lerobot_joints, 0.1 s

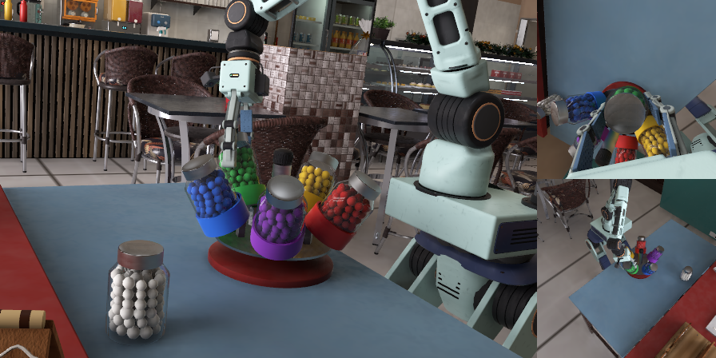R joints 2 24 -43 109 39 66 -17, 419 -183 155, 13 31 -94, -71 -63 -31, 75. Torso joints 286. Base. Camera 941 788 383, -51 -83 -23, -86 50 11
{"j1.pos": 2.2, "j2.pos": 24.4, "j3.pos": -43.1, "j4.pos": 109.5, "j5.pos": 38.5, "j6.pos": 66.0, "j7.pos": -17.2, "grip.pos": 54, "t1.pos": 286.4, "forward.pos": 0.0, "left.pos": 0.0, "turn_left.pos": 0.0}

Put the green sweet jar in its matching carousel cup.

{"j1.pos": 1.8, "j2.pos": 24.7, "j3.pos": -42.4, "j4.pos": 111.3, "j5.pos": 39.4, "j6.pos": 64.0, "j7.pos": -17.8, "grip.pos": 47, "t1.pos": 286.6, "forward.pos": 0.0, "left.pos": -0.2, "turn_left.pos": 0.0}
